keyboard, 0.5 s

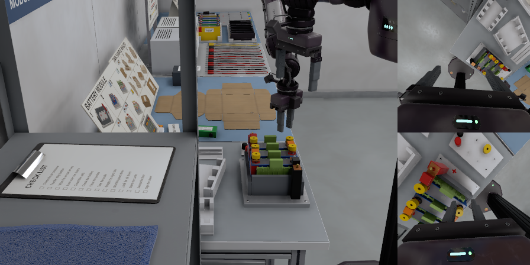R 276 666 1461, 0 100 0, 75 0 66, 35. L 235 390 1137, 0 100 0, -51 0 86, 110. Base. Camera 829, -1 42 91, 100 2 0

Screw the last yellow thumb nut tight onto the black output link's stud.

R> a10 f6 w83 q53
